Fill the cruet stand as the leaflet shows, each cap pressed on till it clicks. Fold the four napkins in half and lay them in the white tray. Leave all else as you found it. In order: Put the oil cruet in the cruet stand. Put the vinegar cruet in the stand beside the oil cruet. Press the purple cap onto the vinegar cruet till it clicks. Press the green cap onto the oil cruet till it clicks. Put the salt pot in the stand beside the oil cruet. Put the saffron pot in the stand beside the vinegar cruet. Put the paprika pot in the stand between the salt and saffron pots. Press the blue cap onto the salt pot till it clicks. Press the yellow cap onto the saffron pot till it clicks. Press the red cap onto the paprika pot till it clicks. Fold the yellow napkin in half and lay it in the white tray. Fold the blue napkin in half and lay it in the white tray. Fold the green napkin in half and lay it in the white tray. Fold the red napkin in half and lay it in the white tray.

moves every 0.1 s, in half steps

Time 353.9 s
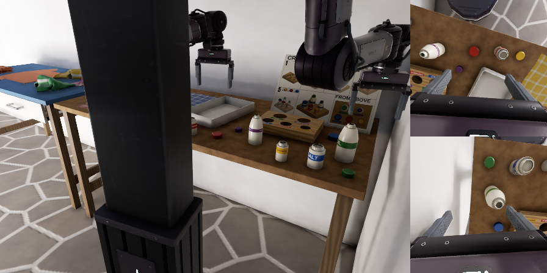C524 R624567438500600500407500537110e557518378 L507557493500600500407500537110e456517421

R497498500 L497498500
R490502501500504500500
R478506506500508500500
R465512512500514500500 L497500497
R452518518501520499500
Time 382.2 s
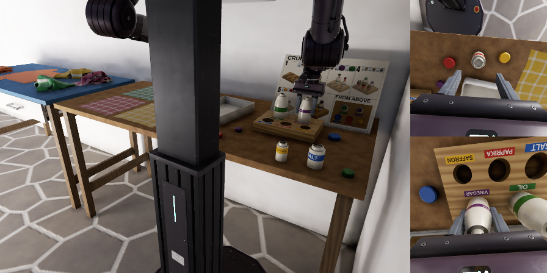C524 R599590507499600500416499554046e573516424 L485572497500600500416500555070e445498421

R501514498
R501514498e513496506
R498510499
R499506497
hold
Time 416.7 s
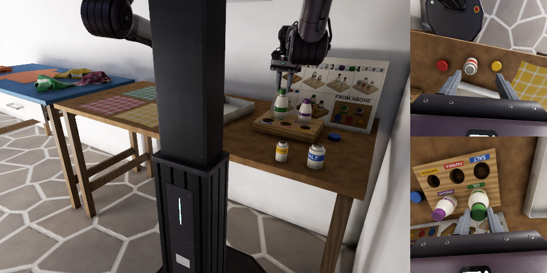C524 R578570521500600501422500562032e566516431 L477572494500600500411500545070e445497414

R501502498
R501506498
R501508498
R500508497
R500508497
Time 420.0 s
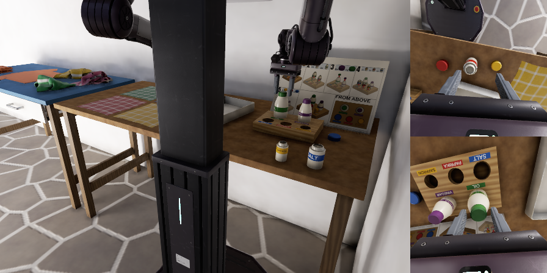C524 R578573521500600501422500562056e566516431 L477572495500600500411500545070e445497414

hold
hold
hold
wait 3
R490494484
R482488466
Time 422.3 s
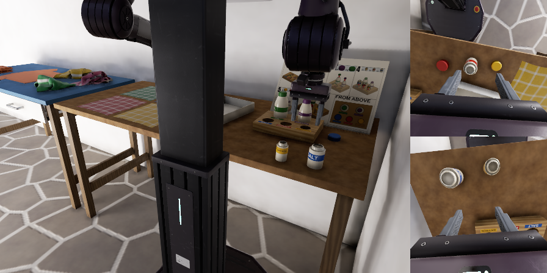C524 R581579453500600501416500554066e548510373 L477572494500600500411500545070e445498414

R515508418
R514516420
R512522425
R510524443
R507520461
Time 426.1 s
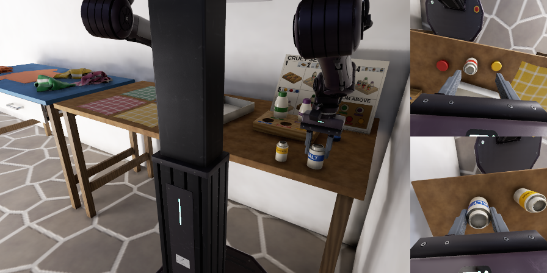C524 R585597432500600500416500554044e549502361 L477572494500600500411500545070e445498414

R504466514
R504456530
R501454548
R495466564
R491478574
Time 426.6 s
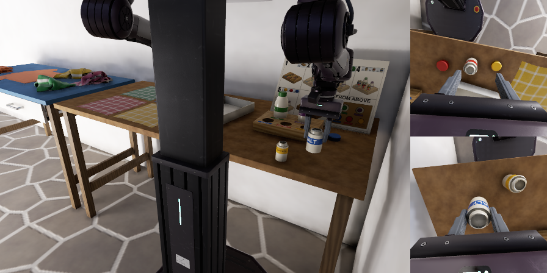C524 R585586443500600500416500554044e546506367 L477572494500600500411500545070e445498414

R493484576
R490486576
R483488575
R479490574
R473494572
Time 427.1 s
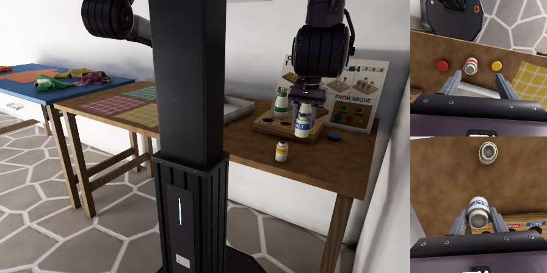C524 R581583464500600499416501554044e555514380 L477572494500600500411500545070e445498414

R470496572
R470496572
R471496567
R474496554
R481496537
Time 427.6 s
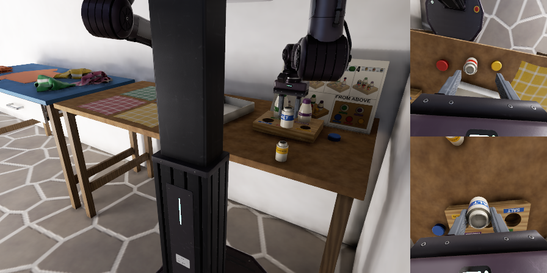C524 R574582483500600499416501554044e561519395 L477572495500600500411500545070e445498414

R490496518
R496498505
hold
hold
hold
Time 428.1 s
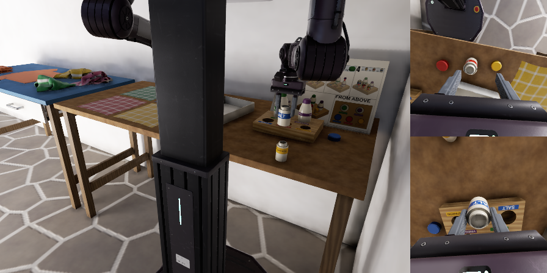C524 R572582486500600500416500554044e562519397 L477572494500600500411500545070e445498414

hold
R500498497
hold
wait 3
R493498515
R485498532
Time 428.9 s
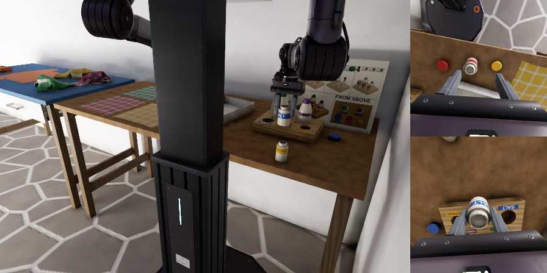C524 R572582487500600500416500554044e562519398 L477572494500600500411500545070e445498414

R477498551
R469498566
R469498573
R471500567
R478506547
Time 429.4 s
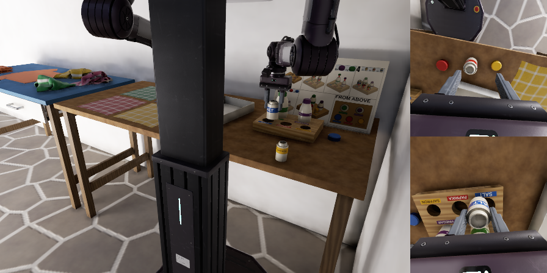C524 R565583505500600499416501554044e564520415 L477572495500600500411500545070e445498414

R486514525
R495514509
R500510500
R500506497
hold
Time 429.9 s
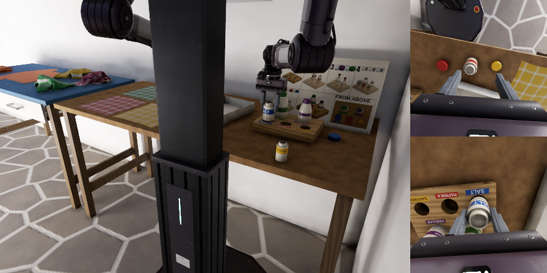C524 R563586508500600500416500554044e564519419 L477572494500600500411500545070e445497414

hold
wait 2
R503500497
R503506497
R500510497
R498510499
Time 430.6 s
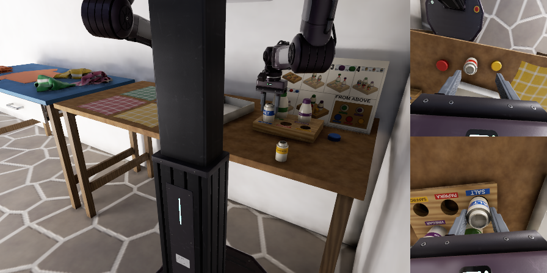C524 R563587508500600500416500554044e564519419 L477572494500600500411500545070e445498414

R500510500
hold
R500500497
R500498497
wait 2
R500506497
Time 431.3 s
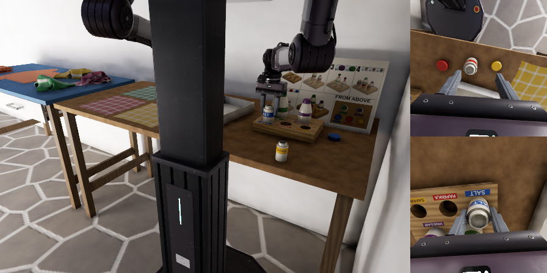C524 R563589508500600500416500554044e564519419 L477572494500600500411500545070e445498414

R500514497
R501516498
R500516500
R498512499
R500508497
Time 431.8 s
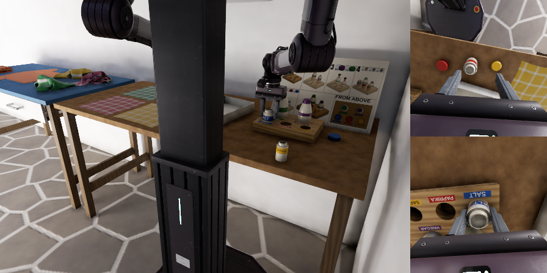C524 R563593508500600500416501554044e565519420 L477572495500600500411500545070e445498414

R500506497
hold
hold
R500504497500500500516
R500500497
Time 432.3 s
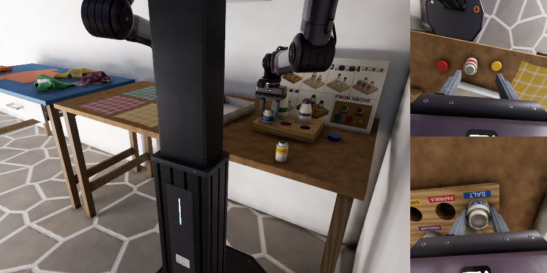C524 R563593508501600500416501554044e565519421 L477572495500600500411500545070e445498414

hold
hold
hold
hold
hold
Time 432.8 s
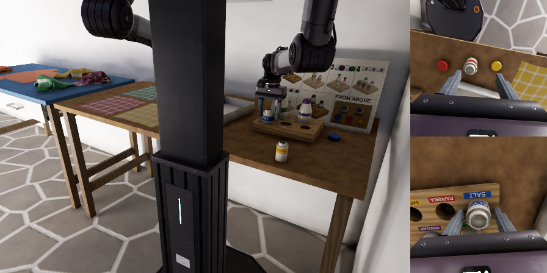C524 R563593508501600500416501554060e565519420 L477572494500600500411500545070e445498414

hold
R500478497
R500456497
R500448497
R500452497
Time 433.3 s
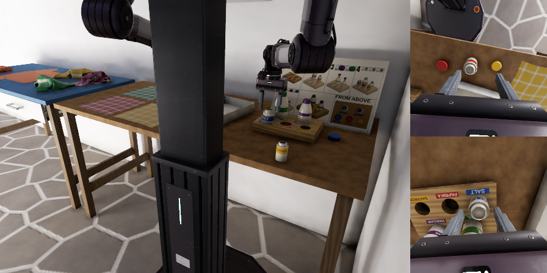C524 R563584508501600500416500554060e564519419 L477572495500600500411500545070e445498414

R501470498
hold
hold
R498500499
R498498496502500501496
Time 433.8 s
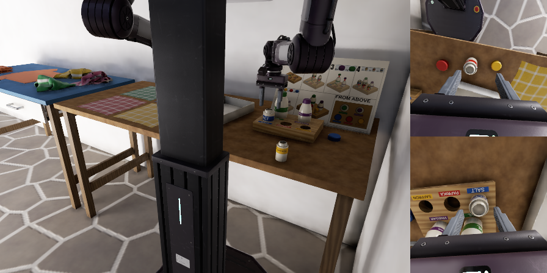C524 R563582508500600500416500554060e564519418 L477572495500600500411500545070e445498414

R494498479
R490498460
R487498439
R486496422
R491498413
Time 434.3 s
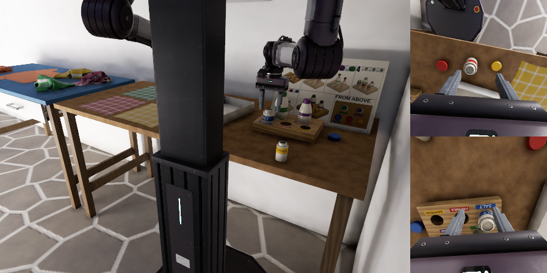C524 R560581493500600500416500554056e563520405 L477572494500600500411500545070e445498414

R498502414
R502504415
R504504413
R504506413
R504506413
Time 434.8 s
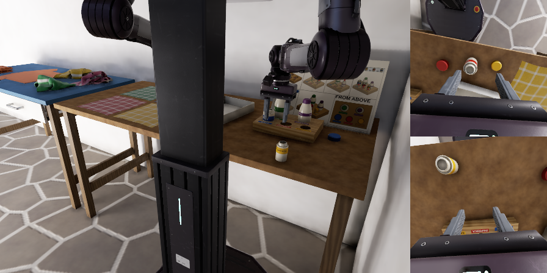C524 R561583469500600500416500554056e564515382 L477572494500600500411500545070e445498414

R504504413
R505504415
R502510415
R501516419e523456440
R500518436e527466457
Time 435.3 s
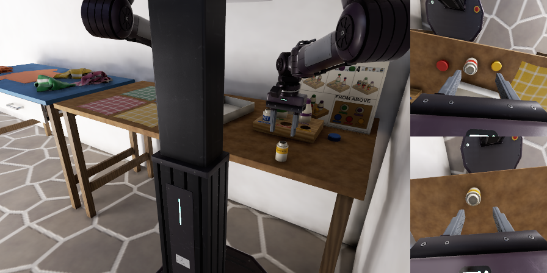C524 R561585446500600500416500554056e567504362 L477572494500600500411500545070e445498414

R500518457e521478476
R497512479e509488489
Re501496498
hold
hold
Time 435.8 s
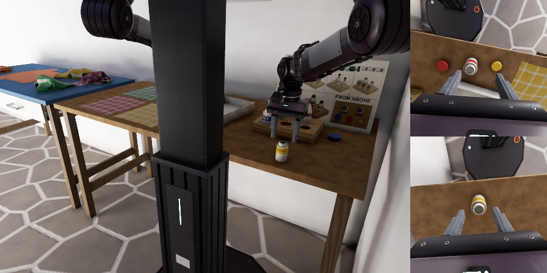C524 R561587442500600500416500554056e570500359 L477572494500600500411500545070e445498414

hold
hold
R500512500
R498526499
R498534499
R500538500
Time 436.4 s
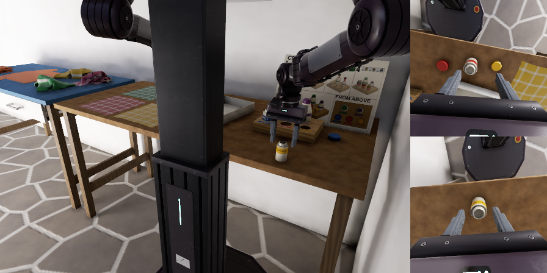C524 R561593442500600500416500554056e571502360 L477572494500600500411500545070e445498414

R500534500
R500522500
R498510499
hold
hold
hold
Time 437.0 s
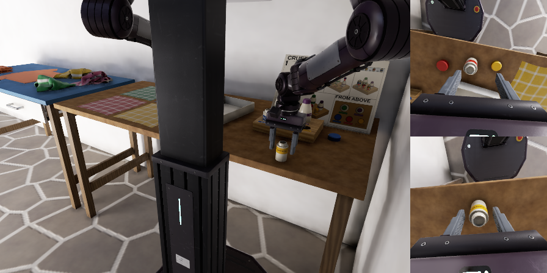C524 R561598442500600500416500554056e571503362 L477572494500600500411500545070e445498414

hold
R500500500500500500460
R500500500500500500460
R500500500500500500460
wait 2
R498498499500500500460
R498498499500500500465
hold
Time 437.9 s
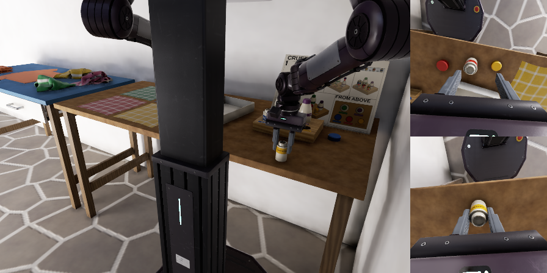C524 R561598442500600500416500554034e571503362 L477572494500600500411500545070e445498414

hold
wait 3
R505484507
R511468515
R522460530
R533462544
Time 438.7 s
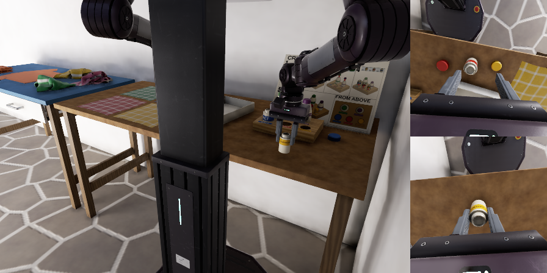C524 R565591447500600500416499554034e568504362 L477572494500600500411500545070e445498414

R542470555
R548478560
R550482562
R548482560
R548484560
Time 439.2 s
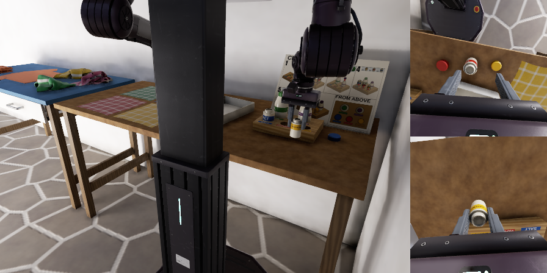C524 R578585464499600500416500554034e557513377 L477572494500600500411500545070e445498414

R547488562
R546492563
R544494565
R543496566
R540498564
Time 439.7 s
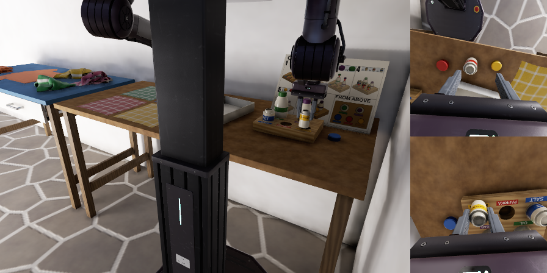C524 R591584483500600500416500554034e559519398 L477572495500600500411500545070e445498414

R530504547
R519512527
R508514509
R500510500
hold
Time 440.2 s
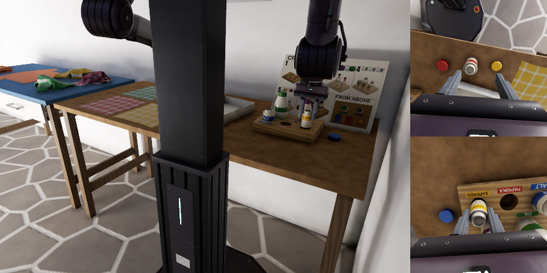C524 R595587488500600500416500554034e564520405 L477572494500600500411500545070e445497414

R498502499
hold
hold
R500498497
R498500496
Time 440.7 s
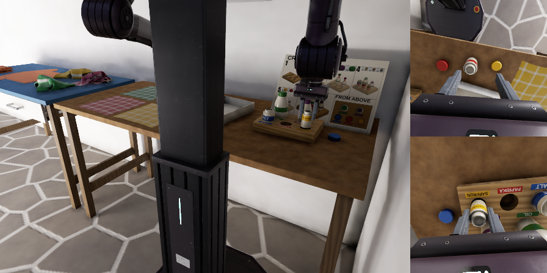C524 R595588488500600500416500554034e564520405 L477572495500600500411500545070e445498414

R498504496
R500508497
R500510500
R498510499
R498506499
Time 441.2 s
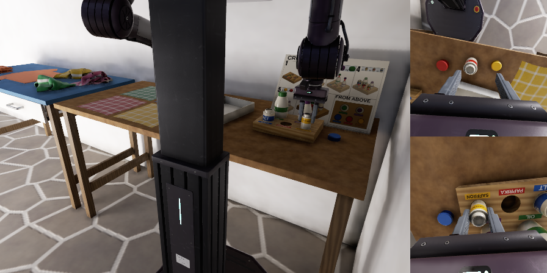C524 R594590488500600500416500554034e565520405 L477572494500600500411500545070e445497414

R498502499
hold
hold
R500506497
R500514497
R498516499
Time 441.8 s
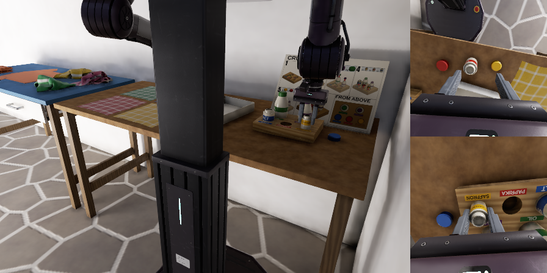C524 R595592488500600500416500554034e566520405 L477572494500600500411500545070e445497414

R498516499
R500512500
R500508500
hold
hold
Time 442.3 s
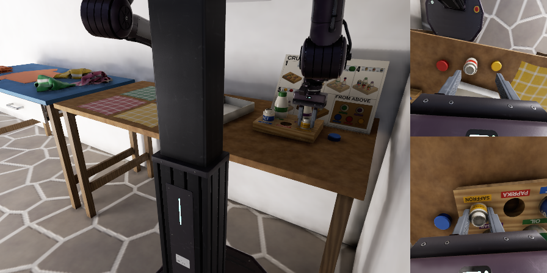C524 R594595488500600500416500554034e567520406 L477572494500600500411500545070e445498414

hold
R498502499500500500530
R498500499
hold
hold
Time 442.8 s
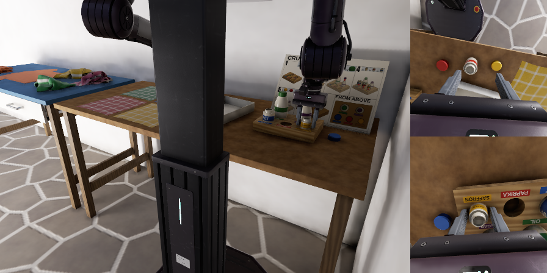C524 R594595488500600500416500554053e567520406 L477572495500600500411500545070e445498414

R500498497
hold
hold
hold
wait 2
R498476499
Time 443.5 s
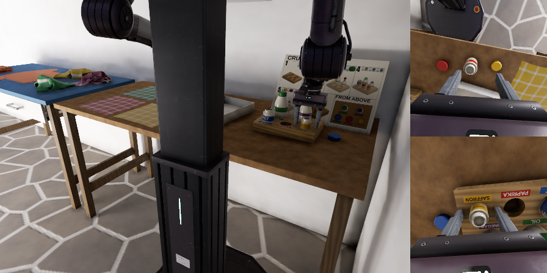C524 R594595488500600500416500554064e567520405 L477572494500600500411500545070e445497414

R498454499
R498448499
R498454499
R500472497
hold
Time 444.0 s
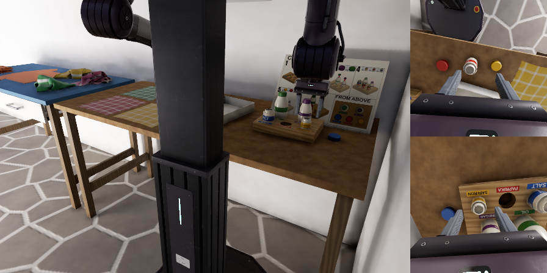C524 R594583488500600500416500554064e562520405 L477572494500600500411500545070e445497414

hold
hold
R514498496
R532498491
R550498485
R562500480
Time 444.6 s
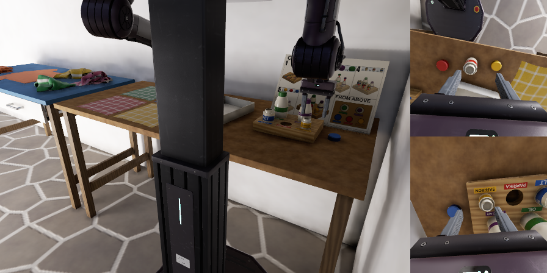C524 R601583486500600500416500554064e563520406 L477572494500600500411500545070e445497414

R568506482
R569512488
R565520492
R558526494
R535532496
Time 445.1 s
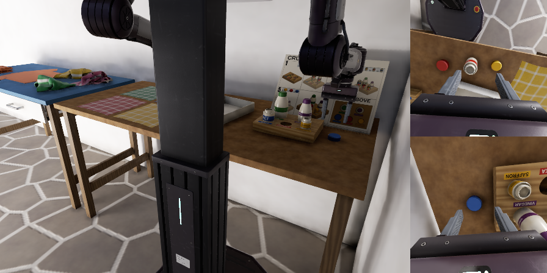C524 R619588483499600500416500554064e569519412 L477572494500600500411500545070e445497414

R513532498
R498518499
hold
R498498499
hold
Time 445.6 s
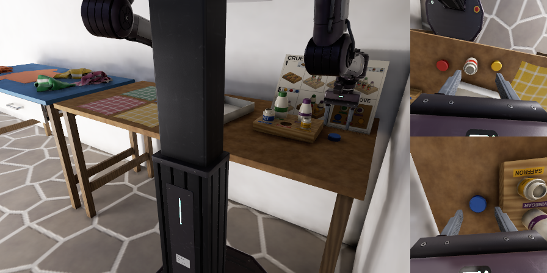C524 R621593483500600500416500554064e572519412 L477572494500600500411500545070e445497414

L500502500500500500492
L506510500500502500500
L514522502500506500500
L522538505500510500500
L525548508500512500500
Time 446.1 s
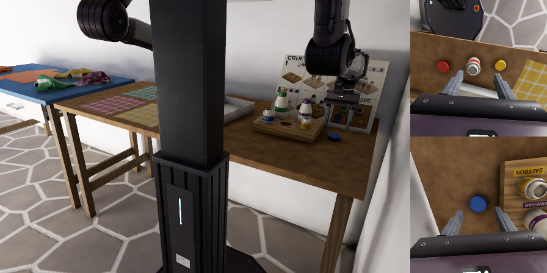C524 R621593483500600500416500554064e572519412 L481577495500600500413500549062e439500420

L522544505500510500500
L516530503500506500500
L510514501501504498500
hold
L498500496
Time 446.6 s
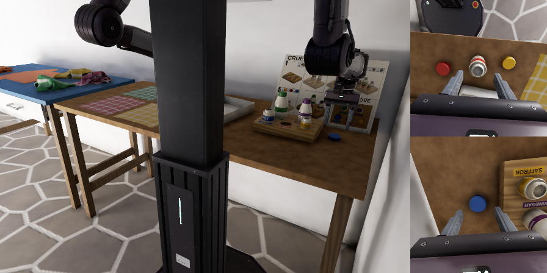C524 R621593483500600500416500554064e572519412 L484585496500600500416500554062e433503428

hold
hold
hold
L501512498
L501528498
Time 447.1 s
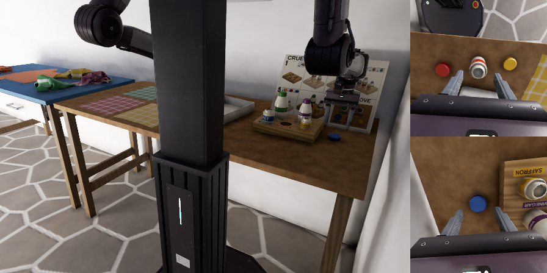C524 R621593483500600500416500554064e572519412 L485587496500600500416500554062e433503429

L500540497
L500546497
L498536499
L498524499
L498512499
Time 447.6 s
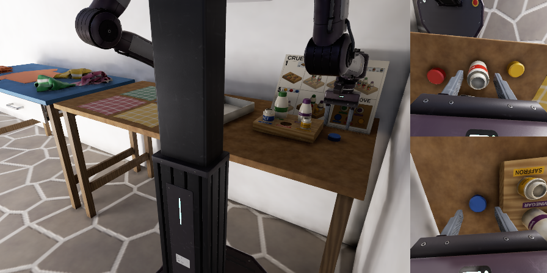C524 R621593483500600500416500554064e572519412 L485596496500600500416500554062e431505434

L500502497500500500500
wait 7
L498500499500500500460
L498500499500500500460
L498500499500500500460
hold
hold
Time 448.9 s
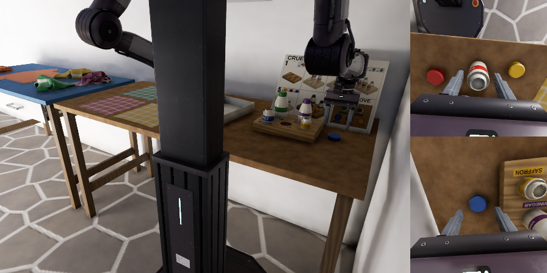C524 R621593483500600500416500554064e572519412 L485597496500600500416500554053e431505435

L500498497500500500460
L500498497500500500460
hold
hold
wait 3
L501486498
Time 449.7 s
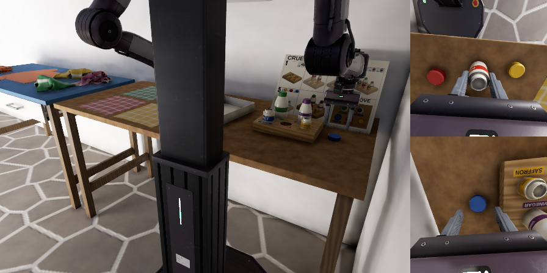C524 R621593483500600500416500554064e572519412 L485596496500600500416500554040e431505434

L501470498
L501454496
L504446495
L504452495
L501466498
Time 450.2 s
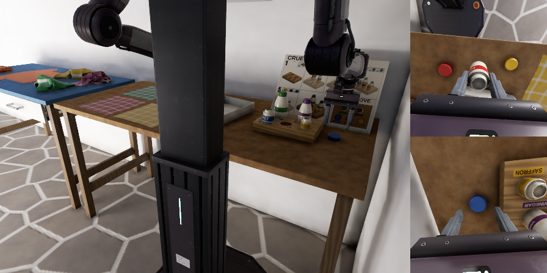C524 R621593483500600500416500554064e572519412 L486584495500600500416500554040e432503429

L498482499
hold
hold
hold
R496498499 B501500499
R493498502 B502500496
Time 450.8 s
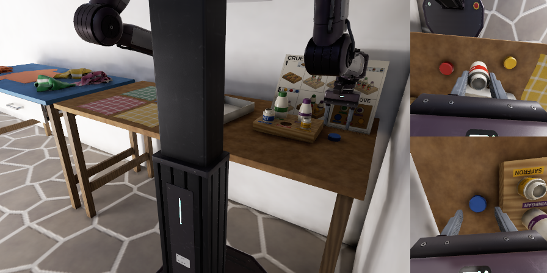C524 R621592483500600500416500554064e572519412 L486583496500600500416500554040e433502428

R489500506500498500500 B503500493
R485500508500496500500 B505500490
R482498509500494500500 B506500487
R480498509500494500500 B507500485
R476498511500492500500 B508500483
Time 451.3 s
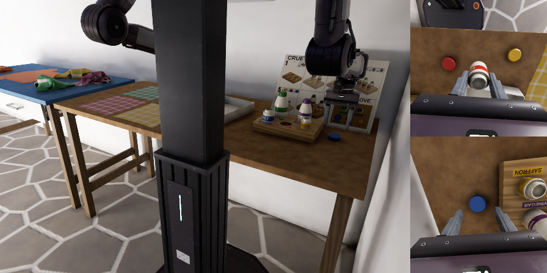C524 R621592483500600500416500554064e572519411 L490583499500600500418500558040e435502433

R474500513500492500500 L500498497 B509500482
R473500515500492500500 B509500480
R471498516500492500500 B510500479
R469498515500492500500 B510500478
R470500516500492500500 B510500478
